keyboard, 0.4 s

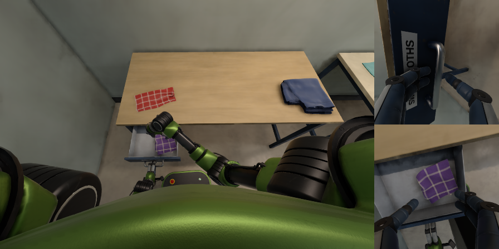R -170 783 291, 5 100 4, 99 -5 -10, 70, tips 0 -44 145, 12 42 146, -12 43 147. L -222 935 136, -1 56 83, 1 83 -56, 29, tips 0 26 145, 12 -20 146, -12 -21 146. Base. Camera 1661, 0 91 42, 100 0 0

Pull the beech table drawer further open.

R> d5 r3 L> r2 s3 k1 z5 index 0 -2 1 middle 0 -1 1
